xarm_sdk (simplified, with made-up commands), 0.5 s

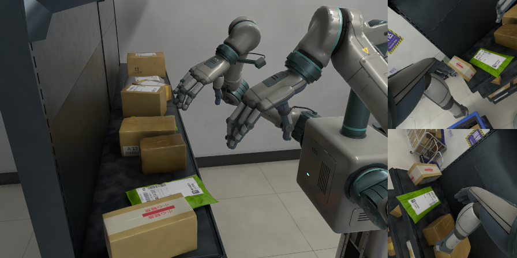R 466 -70 227, 23 -11 -97, 82 56 13, 93, tips 15 -19 117, 21 111 114, 4 113 118, -13 114 115, -28 109 93. L 397 201 263, 0 0 -100, -100 0 0, 93, tips 15 10 122, 21 -103 119, 4 -105 123, -13 -106 119, -28 -102 98. Camera 593 724 534, -12 -90 -43, -99 13 0
right.set_servo_cartesian([466.4, -70.2, 227.4, 172.5, 12.8, 122.8])
right.set_gripper_position(850)
right.move_thumb(14.7, -18.9, 117.4)
right.move_index(21.2, 111.2, 114.1)
right.move_middle(4.1, 112.8, 117.8)
right.move_ring(-12.5, 113.7, 115.1)
right.move_little(-28.4, 109.3, 92.9)
left.set_servo_cartesian([397.0, 201.2, 263.1, -180.0, 0.0, -90.0])
left.set_gripper_position(850)
left.move_thumb(15.0, 9.7, 122.0)
left.move_index(21.3, -103.4, 119.1)
left.move_middle(4.0, -104.9, 122.9)
left.move_ring(-12.6, -105.6, 119.4)
left.move_little(-28.3, -101.5, 98.4)

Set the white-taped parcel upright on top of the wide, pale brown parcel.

right.set_servo_cartesian([493.7, 1.1, 208.3, 171.9, 21.0, 141.1])
right.move_thumb(14.7, -18.0, 117.9)
right.move_index(21.2, 111.7, 113.8)
right.move_middle(4.1, 113.1, 117.5)
right.move_ring(-12.6, 113.9, 114.6)
right.move_little(-28.4, 109.4, 93.1)
left.set_servo_cartesian([397.0, 200.8, 263.1, -180.0, 0.0, -90.0])
